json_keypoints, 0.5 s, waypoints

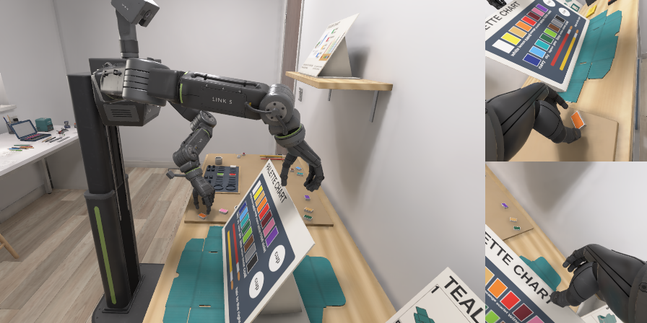R 609 -492 290, -16 1 -99, 97 21 -15, 47, tips 13 9 104, 18 69 105, 3 69 105, -11 69 102, -23 71 91. L 341 -223 49, 0 0 -100, -79 62 0, 26, tips 13 -12 105, 12 -66 105, 6 -37 63, -8 -34 55, -18 -33 50. Base. Camera 478 -1075 563, 0 93 -36, 100 1 3
{"right": {"points": [628.1, -492.6, 408.7, 577.0, -498.7, 295.3, 641.4, -484.9, 285.1], "thumb": [12.6, 9.4, 104.5], "index": [17.7, 68.7, 105.2], "middle": [3.4, 68.5, 105.2], "ring": [-10.5, 68.8, 102.1], "little": [-23.0, 70.8, 91.5]}, "left": {"points": [341.6, -222.5, 168.8, 323.0, -208.3, 48.8, 359.5, -236.9, 48.7], "thumb": [12.5, -12.4, 104.8], "index": [12.3, -65.9, 105.3], "middle": [5.6, -36.9, 62.6], "ring": [-8.3, -33.8, 55.5], "little": [-17.6, -33.2, 49.6]}, "base": [0.0, 0.0, 0.000]}

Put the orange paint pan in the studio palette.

{"right": {"points": [627.9, -492.5, 408.7, 576.9, -498.7, 295.2, 641.1, -485.0, 285.1], "thumb": [12.5, 9.7, 104.5], "index": [17.6, 68.8, 105.1], "middle": [3.5, 68.7, 105.2], "ring": [-10.5, 69.4, 101.7], "little": [-22.7, 70.3, 91.4]}, "left": {"points": [341.6, -220.5, 146.0, 328.8, -210.8, 26.0, 354.2, -230.7, 26.0], "thumb": [12.6, -22.3, 104.8], "index": [12.4, -55.7, 105.4], "middle": [5.6, -37.0, 62.2], "little": [-18.2, -33.2, 48.9]}}
